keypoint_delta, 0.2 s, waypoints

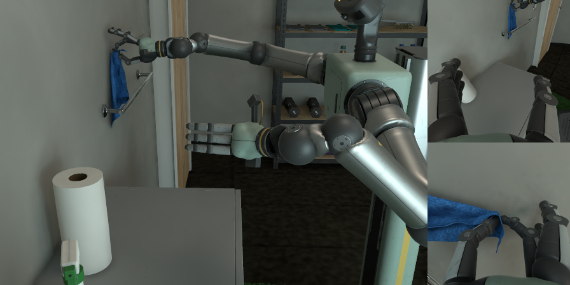R -351 271 1582, -100 7 4, -7 -100 1, 0, tips 0 -6 144, 23 78 146, 0 10 146, -23 77 145. L 9 354 922, -64 23 73, 76 27 59, 126, tips 0 76 145, 23 -74 147, 0 -74 147, -23 -74 147. Camera 1527, 0 37 93, 100 0 0

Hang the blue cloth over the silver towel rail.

R501528500t500510496i500500500m500485493r500499500 L500500500
